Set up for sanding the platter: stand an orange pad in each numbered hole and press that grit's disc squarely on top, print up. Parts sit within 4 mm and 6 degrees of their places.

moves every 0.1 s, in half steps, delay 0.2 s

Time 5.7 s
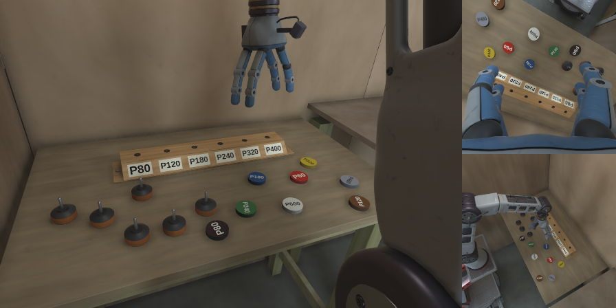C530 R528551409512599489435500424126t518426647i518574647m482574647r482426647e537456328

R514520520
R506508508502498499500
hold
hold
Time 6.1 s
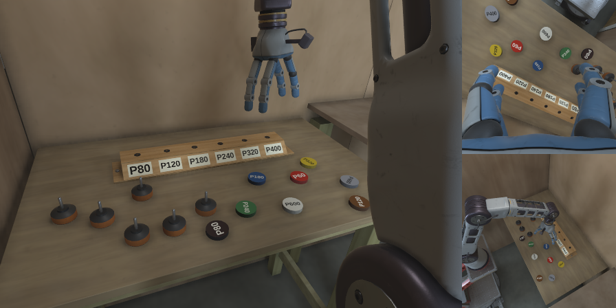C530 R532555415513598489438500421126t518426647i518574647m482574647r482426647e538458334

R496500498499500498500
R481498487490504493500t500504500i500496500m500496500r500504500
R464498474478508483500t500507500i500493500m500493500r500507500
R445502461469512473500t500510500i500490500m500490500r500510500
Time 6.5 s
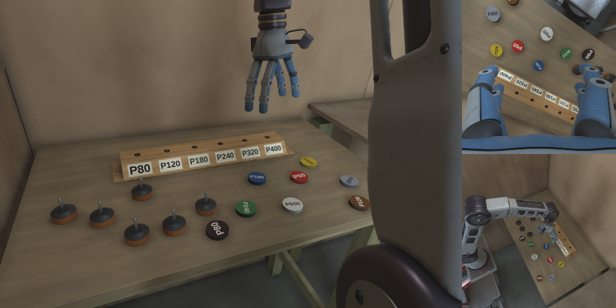C530 R531555414515598487438499422126t518427647i518573647m482573647r482427647e537459335

R435510453461512466500t500510500i500490500m500490500r500510500
R427526449459514463500t500509500i500490500m500490500r500510500
R427542449458514461500t500506500i500490500m500490500r500510500
R428560451461512462500t500505500i500489500m500489500r500511500
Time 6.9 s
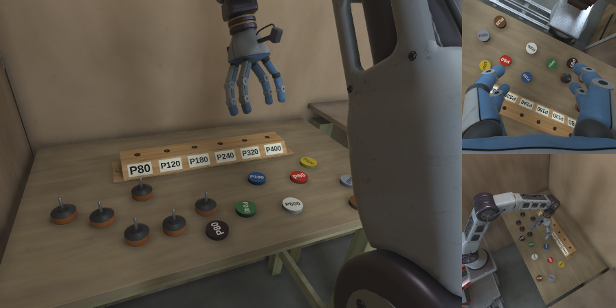C530 R519557404533586462431495428104t518440647i518560647m482560647r482440647e526467344

R432572453462512463500t500506500i500496500m500496500r500504500
R436586455465510464500t500507500i500496500m500496500r500504500
R442598460467510467500t500498500i500496500m500496500r500504500
R451606466473508472500t500507501i500480499m500480499r500520499
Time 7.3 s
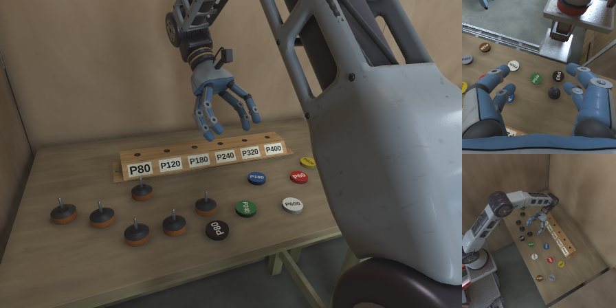C530 R505570393549562439424497435088t518448647i518552647m482552647r482448647e510485357

R461606473479506478500t500499500i500499500m500499500r500501500
R472592481485504486500t500503500
R485572489491502491500t500502499i500508500m500508500r500492500
R494542495t500502499i500504499m500504499r500496499
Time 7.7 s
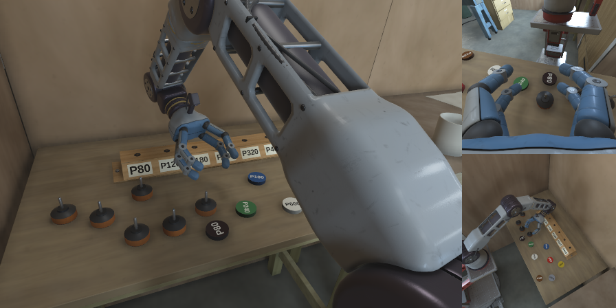C530 R497591387555543428421500439080t518449647i518545647m482545647r482455647e499506366

R496522498499500498500
R499508498i500501500m500501500r500499500
hold
hold
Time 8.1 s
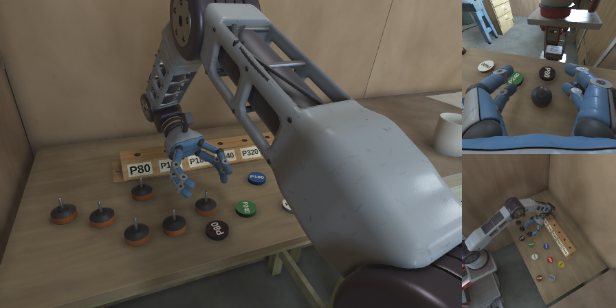C530 R496597386556540427421500439082t518451646i518549646m482549646r482451646e498511367

hold
R498522497t500502500i500498500m500498500r500502500
R497546495t500506500i500495500m500495500r500505500
R497558495t500509500i500492500m500492500r500508500
R499552496t500510500i500490500m500490500r500510500
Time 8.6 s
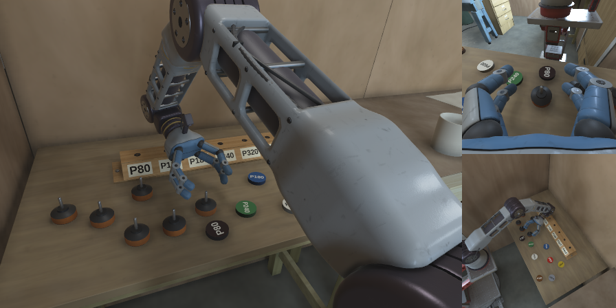C530 R496599386556541428421500439080t518452646i518548647m482548647r482452647e497514368

R499538498t500508500i500489500m500489500r500511500
R500522500t500508500i500488500m500488500r500512500
R500508500t500509500i500489500m500489500r500511500
Rt500505500i500495500m500495500r500505500
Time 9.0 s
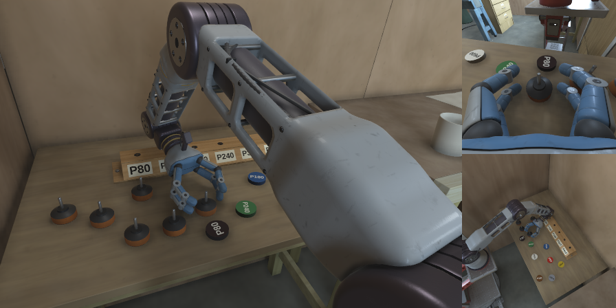C530 R496609385556540427421500439058t518463646i518537647m482537647r482463647e496519369

Rt500505500i500496500m500499500r500501500
Rt500502500i500496499m500494499r500506499
Rt500505499i500491498m500489498r500511498
R500496500t500507498i500487496m500484496r500516496
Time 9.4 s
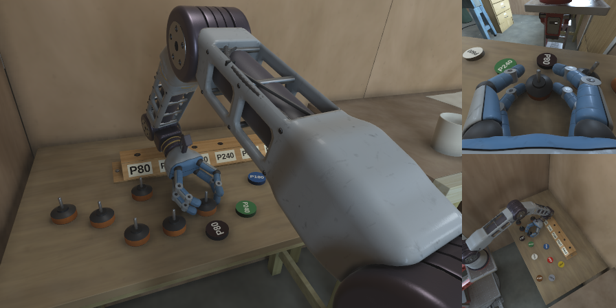C530 R496609385556541428421500439042t518471646i518529647m482532647r482468647e496520370

R500478500503502498500t500505498i500491497m500486496r500514496
R501460502513502494500t500497501i500506502m500497500r500503500
R501454509541508478500r500503500
R502462516570514460500m500496500r500504500
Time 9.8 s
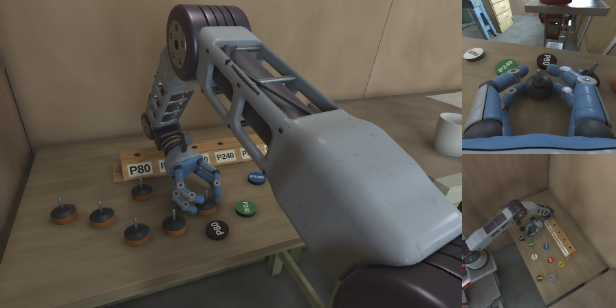C530 R496606385556542428420504440027t518476645i518519644m482530647r482469647e496516368

R502476520586522456500
R502490523591526460500m500494499r500506499
R504500527592530467500
R504506527592534471500m500493499r500507499
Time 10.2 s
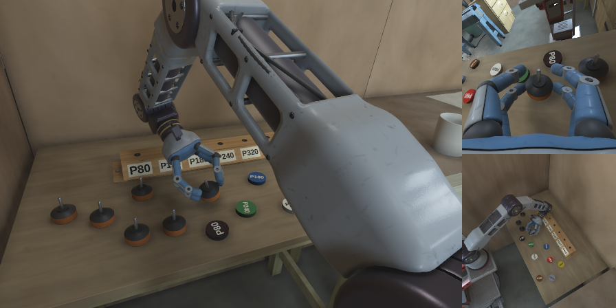C530 R496601389561558445421547461039t518472647i518527647m482531647r482469647e496501361

R505510528591538480500
R504510529591540487500m500492499r500508499
R506510533590542492500m500492498
R504510534589542498500m500491498r500509498
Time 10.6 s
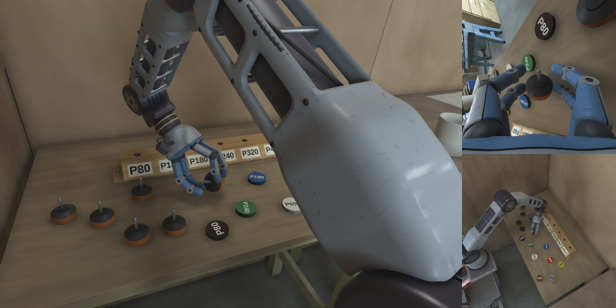C530 R497603396563573473429568519040t518472647i518528647m482531647r482469647e497491354

R507510537585544506500m500490498
R507510537581544511500
R508512536575542516500m500490498r500510498
R505516531566538517500m500489498
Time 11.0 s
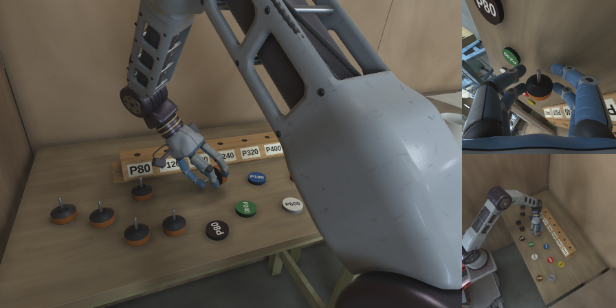C530 R498605404559581502444539573040t518472647i518528647m482531647r482470647e499484349

R502520520544524513500r500511497
R501524509522512507500m500488497
R500518503
Rm500487497r500512497
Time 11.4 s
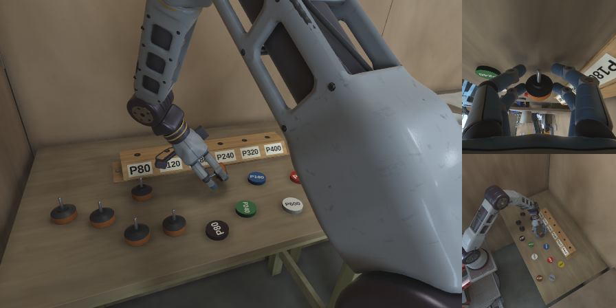C530 R499609410553582521461502592040t518472647i518528647m482531647r482470647e499483348

hold
Rm500487497r500513497
Ri500501500
Rm500486497r500514497
Rt500498500i500504500m500488497r500512497
R501502502t500494500i500508500m500492497r500508497
Rt500491500i500513500m500496498r500504498
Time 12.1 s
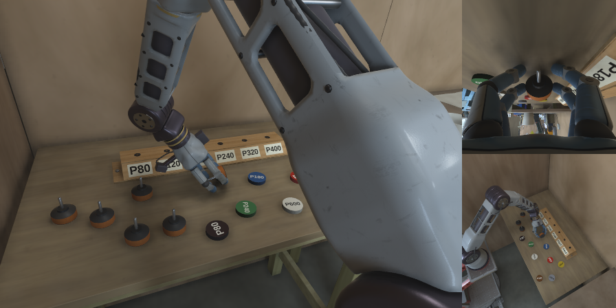C530 R499610410553582522462500592040t518472647i518528647m482530647r482470647e499483348

R500504500t500489500i500517500m500501499r500499499
Ri500516499m500503499r500497499
Ri500514500m500505500r500495500
R501502502m500506500r500494500
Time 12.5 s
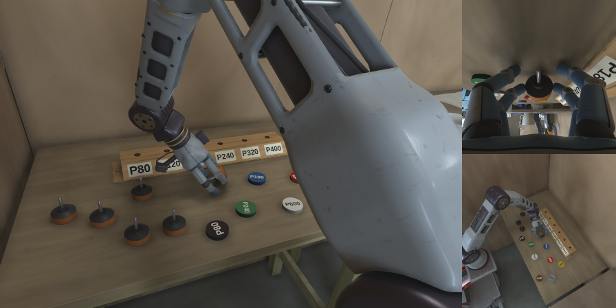C530 R499610410553582522462500592064t518460647i518540646m482532646r482468646e499483348

Rm500507501r500493501
R503500500498500501500i500503500
R506498501494500512500i500501500m500504501
R510498503490500524500i500499500
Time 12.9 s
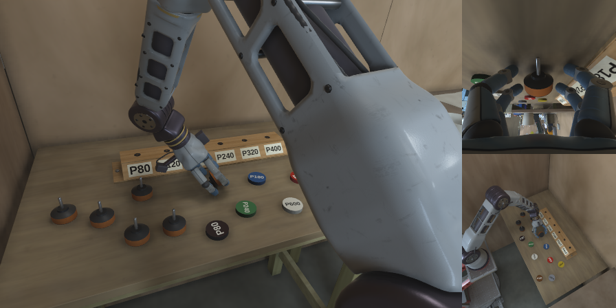C530 R499610410553582522462500592073t518459647i518548646m482539646r482461646e499483348

R516498506485500538500i500496501m500501500r500499500
R517500507481500546500i500493501
R520498508479500549500
R516498508480500548500i500496500
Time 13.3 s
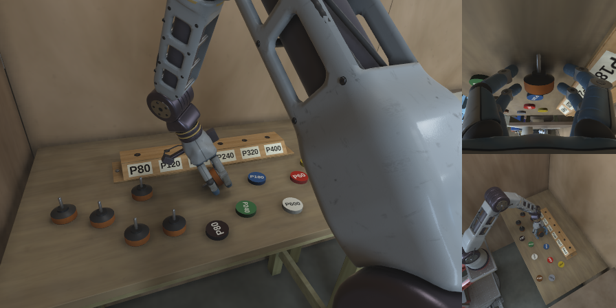C530 R501610410533594513462500592070t518459647i518545647m482541647r482460646e509477349

R516498508482500547500
R515500507481500546500
R515502507481500546500
R513502508482500544500
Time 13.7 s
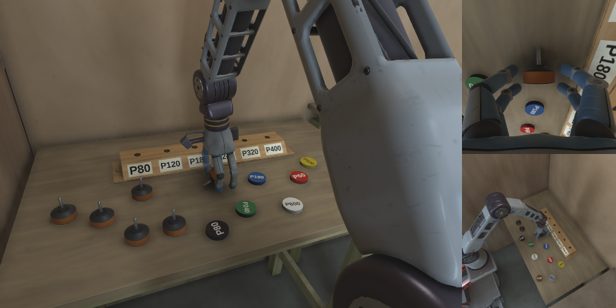C530 R504610411501600500462500592067t518459647i518542647m482541647r482459646e523475352

R510502507485500538500
R508502504489500530500
R503502500493500517500
R503498500497500510500
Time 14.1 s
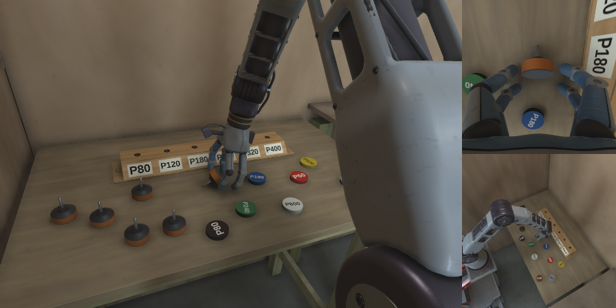C530 R505611412476596490462500593067t518459647i518542647m482541647r482459646e532478358

R500500500
hold
hold
hold
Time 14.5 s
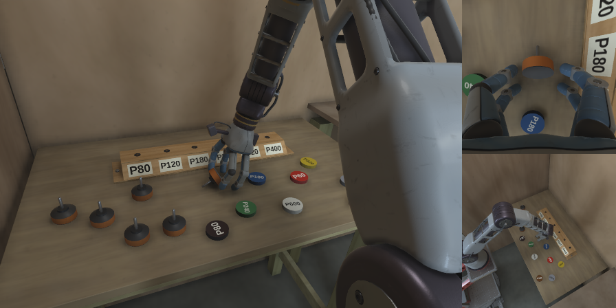C530 R505611412472595489462500593067t518459647i518541647m482541647r482459646e533478358

Rt500502500i500498500m500498500r500502500
R502498499t500505500i500495500m500495500r500505500
R502500499t500508500i500492500m500491500r500509500
Rt500510500i500489500m500489500r500511500
Rt500502500i500497500m500497500r500503500
Rt500508499i500488498m500488498r500512498
Rt500501500i500499500m500498500r500502500
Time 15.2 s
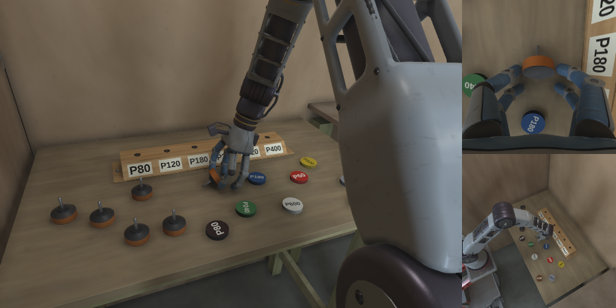C530 R506611412472595489462500593049t518468647i518533647m482532647r482469646e534478358

R500496500t500503499i500495499m500496499r500504499
R500480500t500510497i500486496m500489497r500510497
R494458502503496500500t500517496i500476493m500480494r500520494
R473430507513486498500m500482494
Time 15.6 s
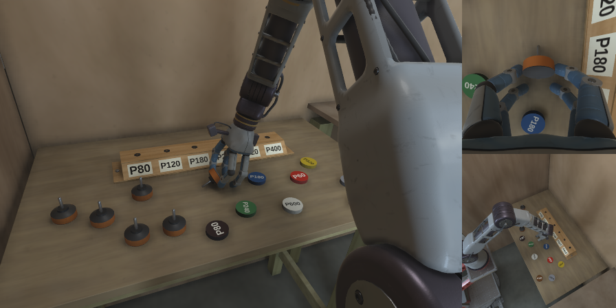C530 R506610412472595488462500593046t518469646i518531646m482527646r482474646e534477358

R449416514528476495500t500517496i500477494m500489497r500511497
R425424522542464490500t500513497i500482496m500501501r500499501
R409448528548456485500t500509498i500486498m500508504r500492504
R398472529551452479500t500507499i500489498m500511504r500489504
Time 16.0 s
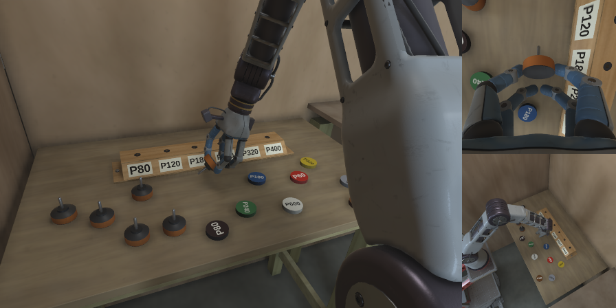C530 R499596415475597498451489587044t518471646i518530646m482508640r482492640e529469347

R399484527551452476500t500505499i500491499m500511503r500490503
R405492526546456475500t500504499i500493499m500508502r500492502
R416492523539460475500t500504499i500494499m500506501r500493501
R425496519534466476500t500503499i500495499m500505501r500495501
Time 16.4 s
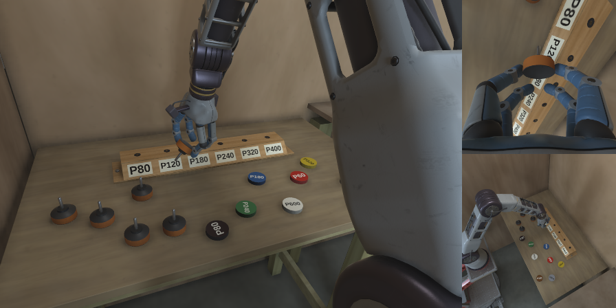C530 R479590421485596525423473558045t518470647i518531647m482519645r482481645e517467340

R431496517531470475500
R428496517530470474500t500506499i500492499m500499500r500502500
R427496518531470471500t500509498i500488497m500493498r500506498
R422496518533470467500t500510498i500486497m500492498r500508498
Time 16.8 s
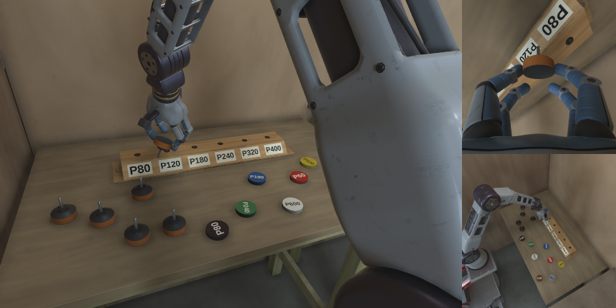C530 R464589426493589544408477532046t518469647i518531647m482525646r482475646e507470338

R424496517532472465500t500509498i500487497
R440496513523478474500t500508499i500489498m500499500r500501500
R466498507514488482500t500506499i500491498m500504501r500496501
R486498505t500505499i500493499m500506502r500494502
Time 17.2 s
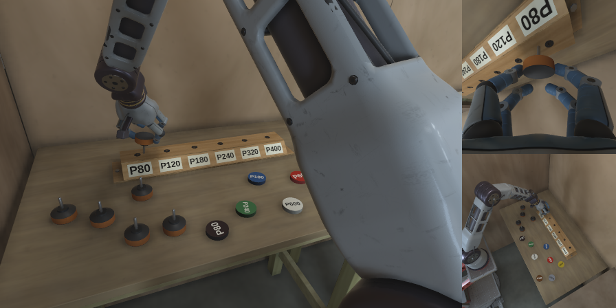C530 R448588429501579561400495509045t518470647i518531647m482517644r482483644e495476337

R494502502503498498500t500504499i500494499m500506501r500494501
Rt500503499i500495499m500505501r500495501
Ri500496500
Rt500506499i500493499m500499500r500501500
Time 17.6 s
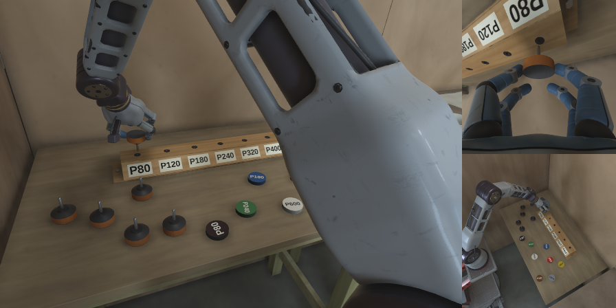C530 R445588430503576565400500505046t518469647i518531647m482523645r482477646e493478337

Rt500509499i500488498m500494499r500506499
Rt500509498i500486497m500492498r500508498
Rt500508498i500487497m500495498r500505498
Rt500505499i500491498m500501500r500498500
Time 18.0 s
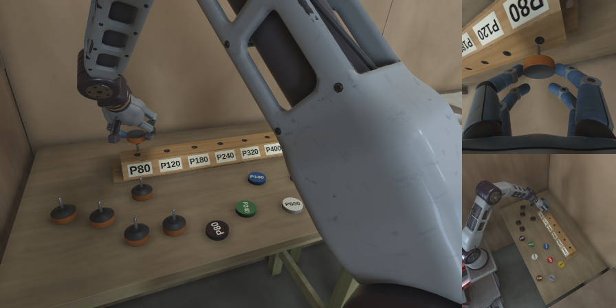C530 R445588430503576565400500505045t518470647i518531647m482521645r482478645e493478337

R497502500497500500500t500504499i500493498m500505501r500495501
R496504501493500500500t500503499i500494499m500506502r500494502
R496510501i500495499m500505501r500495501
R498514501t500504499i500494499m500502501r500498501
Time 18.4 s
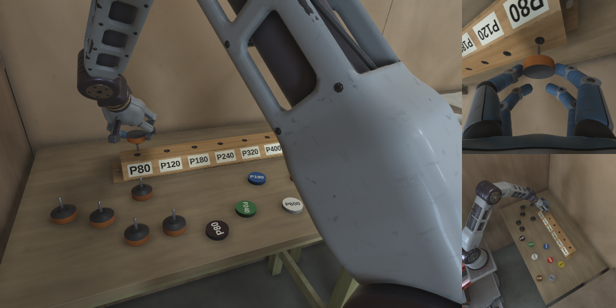C530 R445588430503577564400500505045t518470647i518531647m482521645r482478645e493478338

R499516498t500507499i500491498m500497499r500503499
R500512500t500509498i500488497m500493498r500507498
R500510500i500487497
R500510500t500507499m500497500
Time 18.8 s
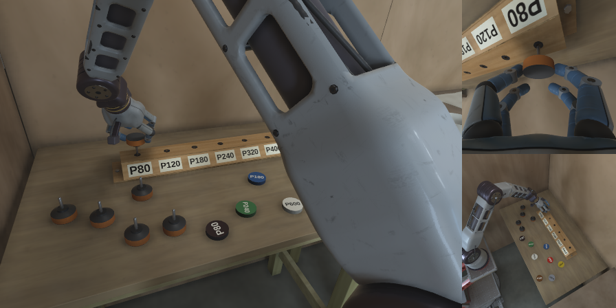C530 R445591430503578562400500505045t518470647i518531647m482523645r482477645e492479339

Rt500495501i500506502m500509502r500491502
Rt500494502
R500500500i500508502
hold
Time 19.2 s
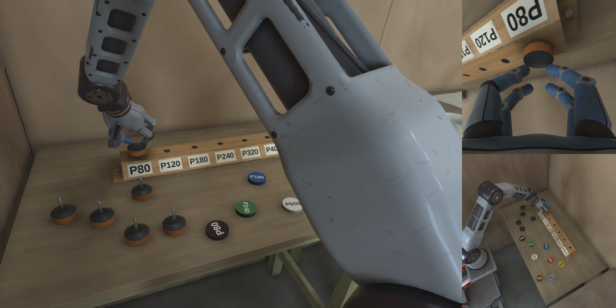C530 R445593430503578562400500505031t518475646i518522645m482522645r482478645e492480339

R500500500
R500500500t500496500i500504501m500505501r500496501
Rt500493500i500508501m500508501r500493501
R500502500t500490500i500510500m500510500r500490500
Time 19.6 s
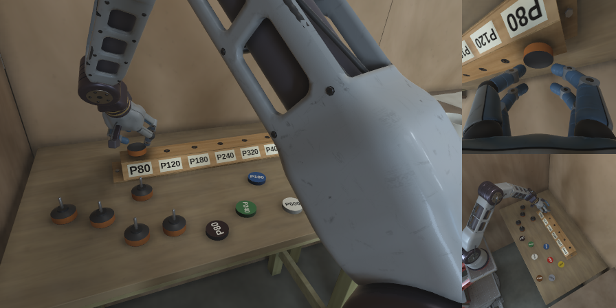C530 R445593430503578562400500505041t518471647i518528647m482528646r482471646e492480339

Rt500489500i500511500m500511500r500489500
R500500500t500489500i500512500m500512500r500488500
R500498500t500489500i500512500m500512500r500488500
R500496500
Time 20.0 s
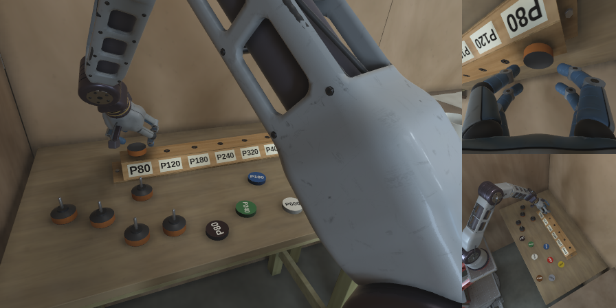C530 R445593430503578562400500505067t518458647i518541647m482541647r482459647e492480339

R500494500
R500484500
R502470496500498497500
R510462473504478478500
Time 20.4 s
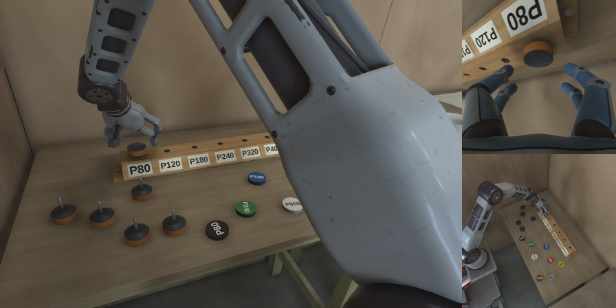C530 R445591430503578562400500505082t518451647i518549647m482549647r482451647e492479339

R523462442507452451500
R529470423509434433500
R534482420508430425500
R532494421507432424500
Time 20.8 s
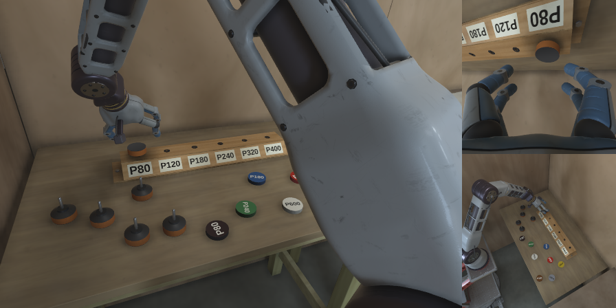C530 R449584421506574567407528477082t518451647i518549647m482549647r482451647e495472331

R529498420506434422500
R525504421505438420500
R525506421504440419500
R522508423501442416500
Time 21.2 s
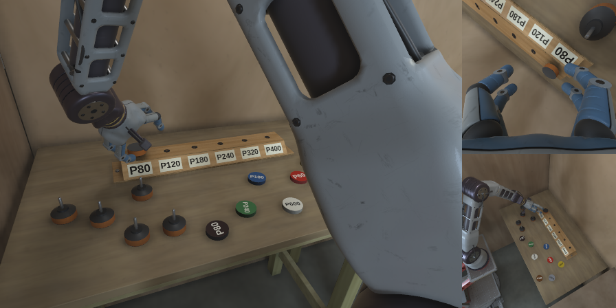C530 R455583405510566574454569445082t518451647i518549647m482549647r482451647e495467321

R519508423500444414500
R514512424499446412500
R513514422499448412500
R510520421498452411500
